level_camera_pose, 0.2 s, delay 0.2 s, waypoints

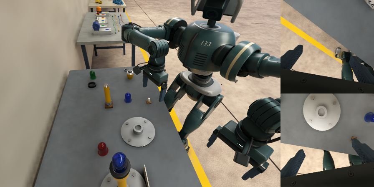R 78 436 512, 0 100 0, -57 0 82, 110. L 291 439 204, 0 100 0, -57 0 82, 110. Base. Camera 684, 3 66 75, 100 -4 0
R519609378500600500443500582110 L573610301500600500443500582110 B500500500

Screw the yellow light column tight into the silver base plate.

R516610380500600500443500582070 B501501501
